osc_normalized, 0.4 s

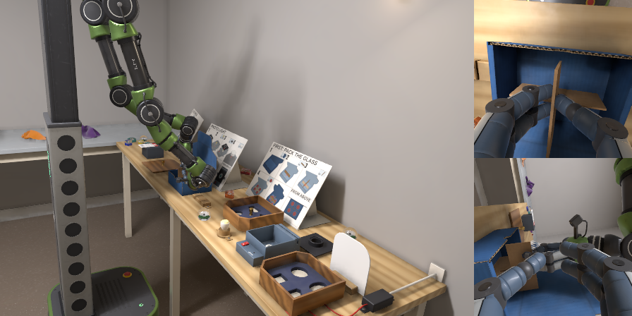R 380 -92 150, 0 99 11, 1 -11 99, 16, tips 0 -17 145, 12 16 146, -12 16 147. L 438 35 106, 0 -13 -99, 0 99 -13, 0, tips 0 9 145, 12 -6 147, -12 -6 147. Base. Camera -244 -1605 714, 49 82 -29, 86 -50 6

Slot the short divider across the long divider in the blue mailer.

[0.000, 0.000, 0.000, 0.000, 0.000, 0.000, 0.75, 0.000, 0.000, 0.000, 0.000, 0.000, 0.000, 0.000, 0.000, 0.000, -0.001, 0.003, -0.132, -0.005, 0.000, 0.000, 0.99, 0.000, 0.000, 0.000, 0.000, 0.000, 0.000, 0.000, 0.000, 0.000, 0.000, 0.000, 0.000]
